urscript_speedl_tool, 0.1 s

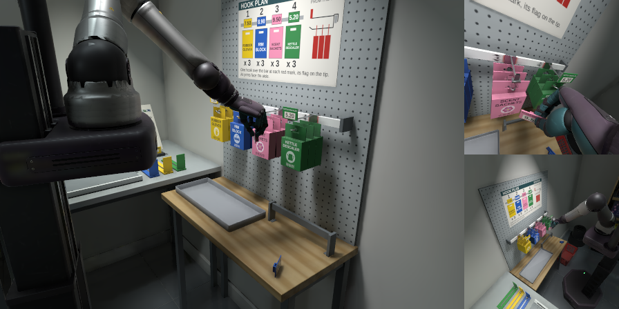R 71 233 940, 15 96 24, 99 -14 -5, 0, tips 15 39 124, 23 52 126, 6 53 125, -10 42 56, -22 42 51. Base. Camera 606, 0 31 95, 100 0 0

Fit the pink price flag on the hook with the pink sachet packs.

speedl(in_tool([0.086, 0.017, -0.120, 0.19, 0.09, -0.69]), a=5)
rq_move(255)
set_thumb([0.000, 0.000, 0.000])
set_index([0.000, 0.000, 0.000])
set_middle([0.000, 0.000, 0.000])
set_ring([0.000, 0.000, 0.000])
set_little([0.000, 0.000, 0.000])
set_base([0.000, 0.000, 0.00])
